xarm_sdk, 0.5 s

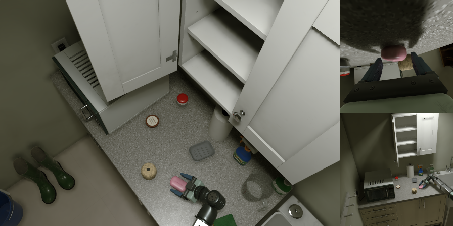R 816 -196 32, 37 73 -57, -89 45 -1, 78. Camera 529 -176 1354, 44 4 -90, 10 -99 1
arm.set_servo_cartesian([815.6, -196.4, 32.2, -179.4, 55.0, -116.2])
arm.set_gripper_position(705)

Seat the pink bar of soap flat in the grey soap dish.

arm.set_servo_cartesian([815.5, -196.4, 32.1, -179.5, 54.9, -116.2])
arm.set_gripper_position(398)
